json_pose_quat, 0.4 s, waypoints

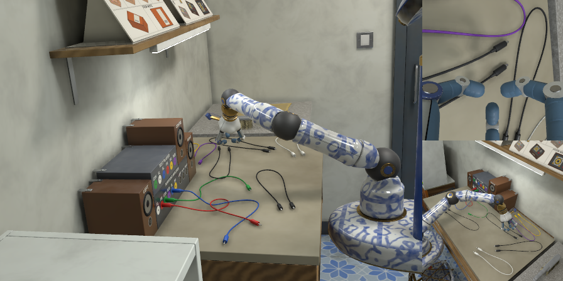R 673 -249 63, 26 -48 -84, -57 -78 28, 24, tips 0 -20 133, 17 10 133, -18 10 132. Base. Camera 29 1586 687, 35 -89 -30, -94 -34 -8
{"arm": {"position": [0.673, -0.249, 0.063], "rotation": [0.206, 0.921, -0.262, 0.200], "gripper": 0.024, "thumb": [0.000, -0.020, 0.133], "index": [0.017, 0.010, 0.133], "middle": [-0.018, 0.010, 0.132]}, "base": [0.000, 0.000, 0.000]}

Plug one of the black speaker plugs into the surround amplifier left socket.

{"arm": {"position": [0.675, -0.270, 0.048], "rotation": [0.208, 0.918, -0.271, 0.201], "middle": [-0.017, 0.010, 0.132]}}
